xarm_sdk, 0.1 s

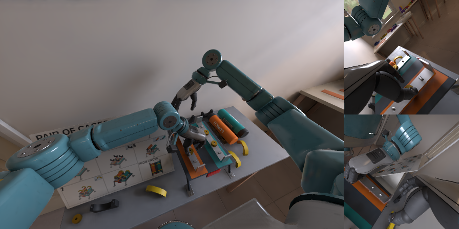R 505 -221 987, 0 0 -100, -1 100 0, 64, tips 15 7 124, 24 86 125, 7 86 125. L 362 -200 899, -1 0 -100, 15 99 0, 20, tips 35 -22 124, 16 -68 125, 6 -44 74. Base. Head -21 43. Camera 158 -30 1329, 68 -26 -69, -35 -94 0
right.set_servo_cartesian([505.0, -220.9, 986.8, -179.8, 0.2, -179.5])
right.set_gripper_position(563)
right.move_thumb(14.8, 7.4, 124.4)
right.move_index(23.9, 86.0, 125.2)
right.move_middle(6.7, 85.9, 125.2)
left.set_servo_cartesian([361.7, -200.2, 899.4, 180.0, -0.8, 171.6])
left.set_gripper_position(173)
left.move_thumb(34.6, -21.5, 124.1)
left.move_index(15.6, -68.2, 125.1)
left.move_middle(6.4, -43.9, 74.0)
base.move(0.0, 0.0, 0.0)
head.move(-20.7, 43.4)

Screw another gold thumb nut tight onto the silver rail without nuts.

right.set_servo_cartesian([507.0, -220.5, 985.8, -179.8, 0.0, -179.5])
right.set_gripper_position(561)
right.move_thumb(14.8, 7.5, 124.4)
right.move_index(23.9, 85.8, 125.2)
right.move_middle(6.7, 85.8, 125.2)
left.set_servo_cartesian([362.0, -186.2, 898.4, 179.7, 0.3, 176.1])
left.set_gripper_position(191)
left.move_thumb(7.6, -20.5, 123.1)
left.move_index(15.6, -71.1, 125.1)
left.move_middle(6.2, -43.9, 73.3)
base.move(0.7, -0.1, 0.0)
